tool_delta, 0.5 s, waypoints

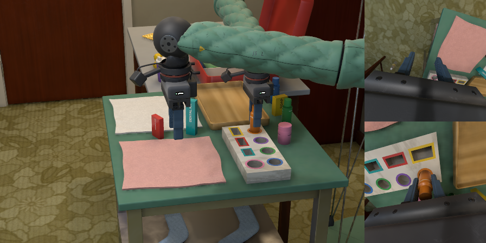R 198 739 1560, 0 100 0, -17 0 98, 29. L -20 592 1213, 0 100 0, -17 0 98, 50. Camera 805, 0 43 90, 100 1 0

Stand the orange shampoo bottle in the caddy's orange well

R500500512500500500494 L500500500500500500500
